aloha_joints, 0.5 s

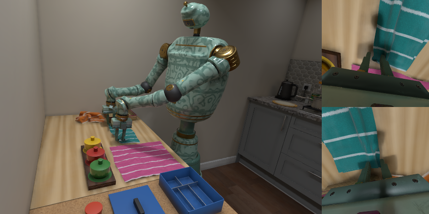R joints 12 27 -14 87 64 -110 -35, 396 -339 27, 0 -1 -100, 99 -15 0, 27. L joints 51 -16 -80 38 69 -82 -17, 434 -90 25, 6 -2 -100, -99 15 -6, 27. Torso joints 451. Base. Camera 854 856 537, -57 -78 -28, -82 56 10
[0.891, -0.276, -1.391, 0.666, 1.201, -1.426, -0.297, 0.25, 0.210, 0.474, -0.239, 1.522, 1.112, -1.920, -0.610, 0.25, 0.451, 0.000, 0.000, 0.000]

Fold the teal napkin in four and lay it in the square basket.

[0.889, -0.257, -1.410, 0.712, 1.156, -1.400, -0.265, 0.33, 0.233, 0.470, -0.244, 1.498, 1.112, -1.921, -0.619, 0.33, 0.451, 0.000, 0.000, -0.001]
